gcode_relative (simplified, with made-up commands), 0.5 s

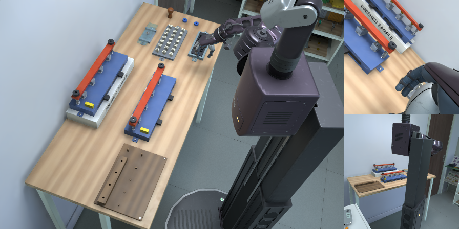R 114 -539 143, -1 0 -100, 97 -26 0, 36, tips 12 15 105, 20 64 106, 6 64 105, -8 34 55, -18 33 50. Base. Camera 406 624 1284, -9 -59 -80, -100 5 8

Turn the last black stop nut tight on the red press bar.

G91 G1 X-8.5 Y-1.7 Z1.0 A0.1 B-0.2 C5.6 S36.1
